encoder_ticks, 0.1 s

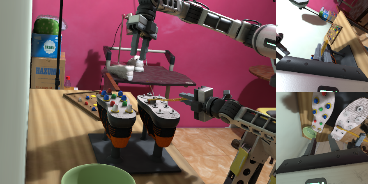R joints 104 16 -94 55 -66 72 -86, 605 -31 1135, 18 43 -88, -79 -47 -39, 40. L joints 28 41 -58 114 -91 10 -124, 420 -22 991, 41 -91 -8, -20 0 -98, 8. Torso joints 460. Base. Camera 919 1096 1350, -27 -92 -28, -96 24 12
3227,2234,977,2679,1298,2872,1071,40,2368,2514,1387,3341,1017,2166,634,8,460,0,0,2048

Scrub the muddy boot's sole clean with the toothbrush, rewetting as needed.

3226,2235,976,2682,1297,2870,1072,40,2373,2491,1415,3297,1113,2199,544,0,461,0,0,2048
